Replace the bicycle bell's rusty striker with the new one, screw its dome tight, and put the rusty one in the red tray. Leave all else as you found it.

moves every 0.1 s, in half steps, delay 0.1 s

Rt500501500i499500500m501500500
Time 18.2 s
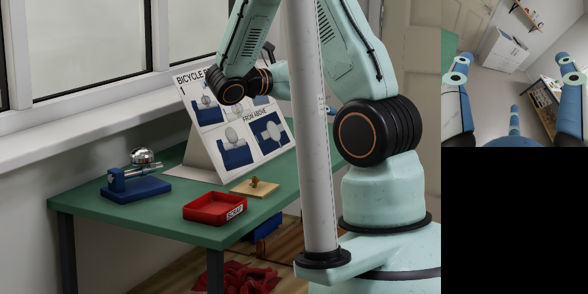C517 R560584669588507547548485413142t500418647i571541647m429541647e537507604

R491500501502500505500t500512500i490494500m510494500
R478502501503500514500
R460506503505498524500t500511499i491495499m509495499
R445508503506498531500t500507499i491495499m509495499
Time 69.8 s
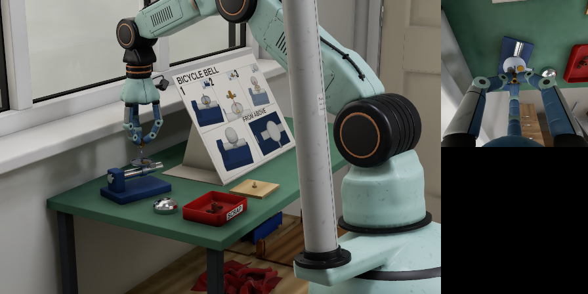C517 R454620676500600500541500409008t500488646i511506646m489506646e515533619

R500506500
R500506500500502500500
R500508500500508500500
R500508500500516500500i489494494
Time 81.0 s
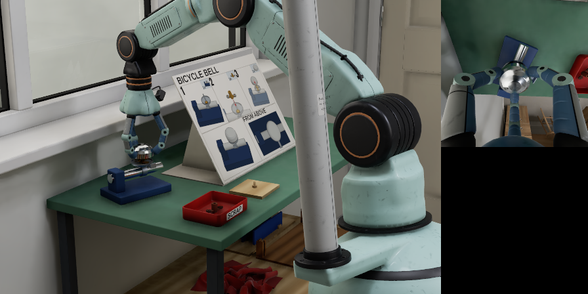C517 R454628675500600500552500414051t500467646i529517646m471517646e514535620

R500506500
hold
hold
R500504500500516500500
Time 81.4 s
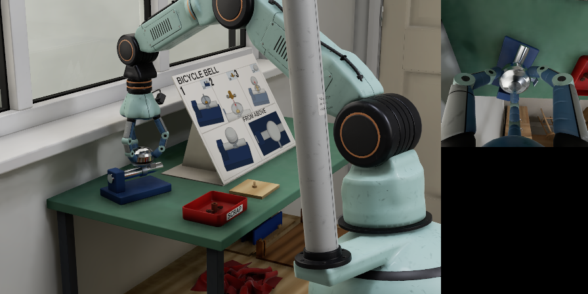C517 R454629676500600500552500414051t500467646i529517646m471517646e513536620

R500504500500538500500i481489493m518488493
R500504500500568500500
R500504500500594500500
R500504500500606500500
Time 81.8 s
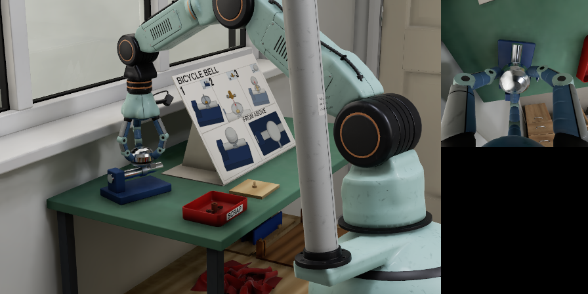C517 R454629676500600500517500401051t500467646i530516646m471517646e514535620

R500504500500610500500
R500504500500610500500
R500504500497608501500
R500504500497608501500
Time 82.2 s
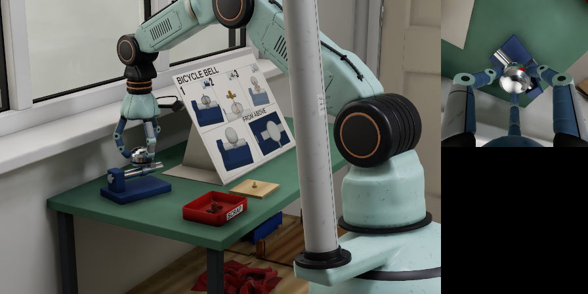C517 R454629675500600500441500420051t500467646i530516646m471517646e514535620

R500504500500610500500
R498504499500608500500
R498504499500610500500
R500504500499610502500i481491493
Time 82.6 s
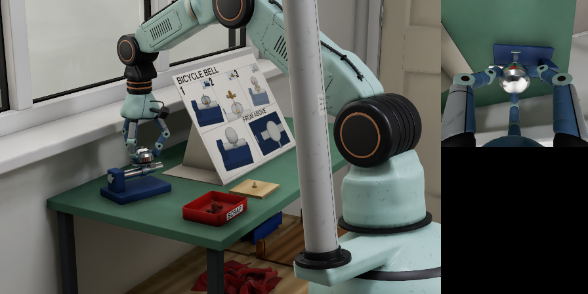C517 R454629675500600500401500487051t500467646i530516646m471517646e514535620

R500504500499610502500
R499504502497610501500
R497504501498608499500
R497502501500610500500
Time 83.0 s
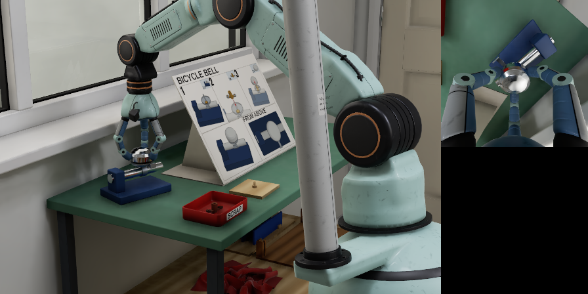C517 R454629675500600500423500564051t500467646i529517646m471516646e514535620

R500504500500610500500
R500504500499610502500
R499504502499610502500
R499502502500610500500
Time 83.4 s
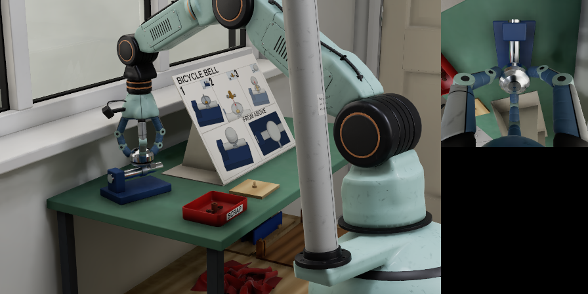C517 R454630675500600500492500600051t500467646i529517646m471516646e513535620

R500502500500610500500
R500504500500608500500
R499504502500608500500
R499502502500610500500
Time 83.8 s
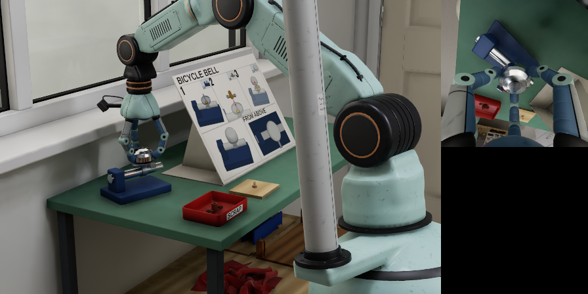C517 R454630675500600500567500574051t500467646i529517646m471516646e513536620

R500504500500608500500
R500504500500590500500
R500502500500570500500
R500504500502540501500
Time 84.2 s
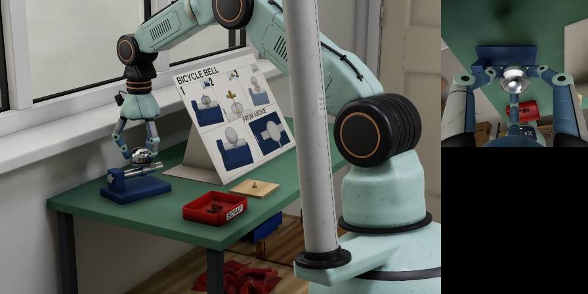C517 R454630675500600500599500511051t500467646i529517646m471516646e513536621

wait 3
R500502500t500508498i490495497m510494497
R500500500500498500500t500499500i500500501m501500500
Rt500498500i502501500m498501500
R500500500500492500500t500496500i503502500m497502500
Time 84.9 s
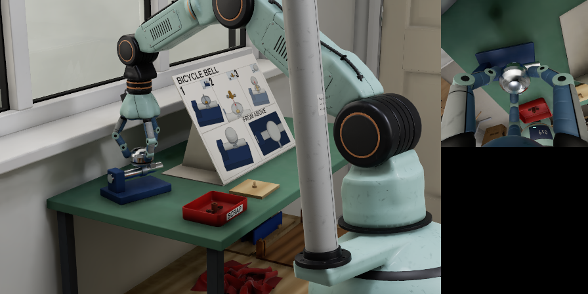C517 R454629675500600500600500499052t500466646i530517646m470517646e514535620

R500498500500470500500m497502500
R500496500500446500500i502501500
R500496500500422500500t500499500
R500498500500402500500t500499500i501501500m499501500
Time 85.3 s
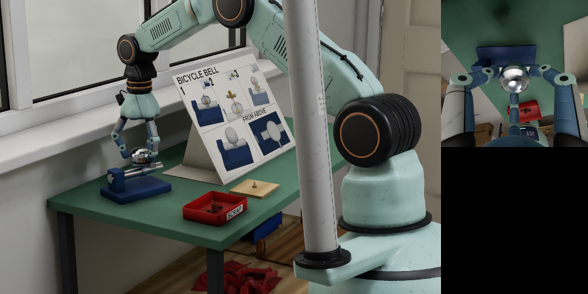C517 R454629675500600500598500520060t500462646i533519646m467519646e514535620

R499498502500396500500t500499500i501501500
R499500502501396498500
R500500500501396498500
R501500498500396500500
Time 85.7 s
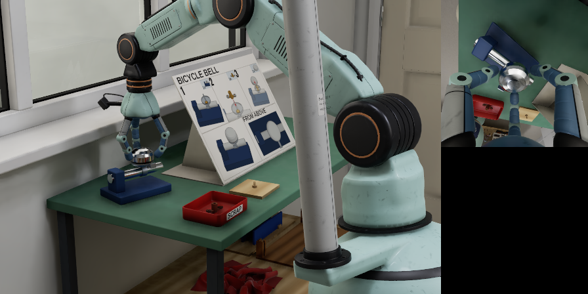C517 R454629676500600500557500582062t500461646i534519646m466519646e514535620

R500500500500396500500
R500500500500394500500
R500500500500394500500
R500500500500396500500
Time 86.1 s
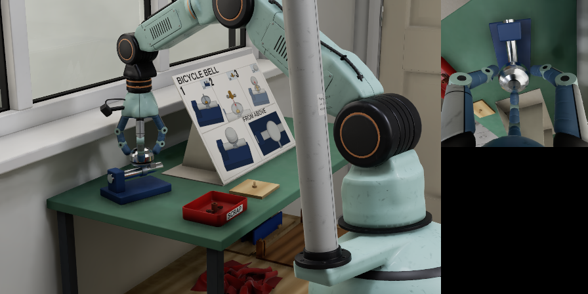C517 R454629675500600500482500598062t500461646i534520646m466519646e514535620

R500500500500396500500
R500500500501396498500
R500500500501396498500
R500500500500396500500
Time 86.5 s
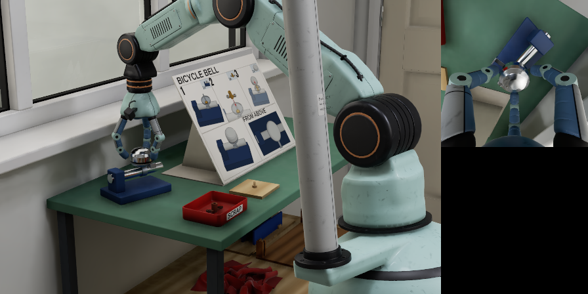C517 R454629676500600500417500556062t500461646i534520646m466519646e514535620

R500500500500396500500
R500500500500396500500
R500500500500396500500
R500500500500396500500
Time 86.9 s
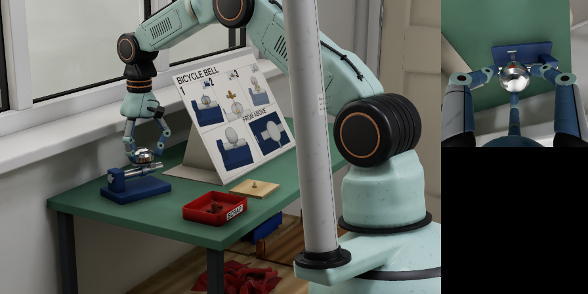C517 R454629675500600500402500481062t500461646i534520646m466519646e514535620

R500500500501396498500
R500502500503394499500
R500504500500396500500
R500502500500398500500
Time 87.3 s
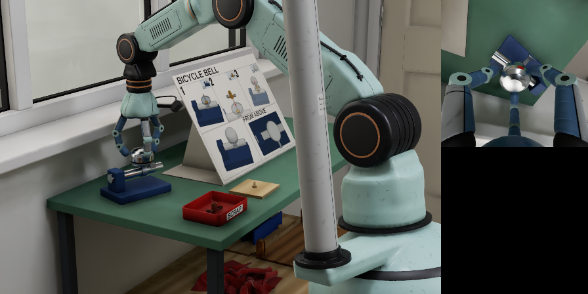C517 R454629676500600500444500417062t500461646i534520646m466519646e513535620

R500502500500414500500
R500504500500430500500
R500504500500462500500
R500500500500488500500
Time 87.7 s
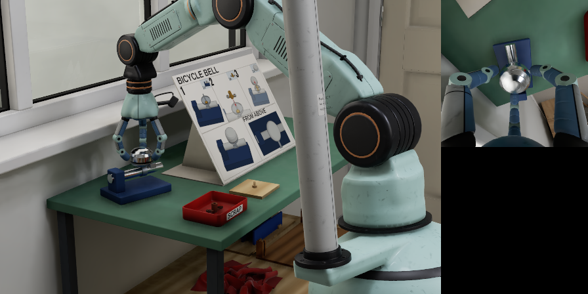C517 R454630676500600500506500400062t500461646i534520646m466519646e513536621

hold
R500500500
Rt500505500i496498500m504498500
hold
R500500500500502500500i496498500m504498500
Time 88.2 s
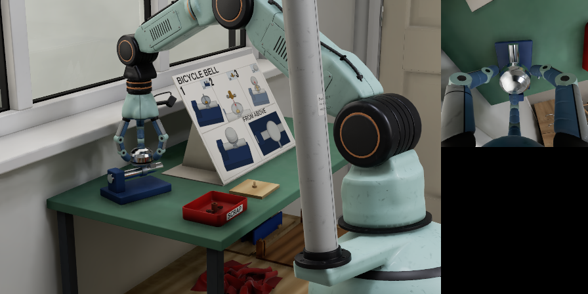C517 R454630676500600500511500401061t500462646i533519646m467519646e513536621

Rt500505500i501500500m504498500
R500500500500504500500t500502499i497498499
R500500500500508500500t500508498i489493497m510494497
R501500498500512500500t500513495i481489493m517489493
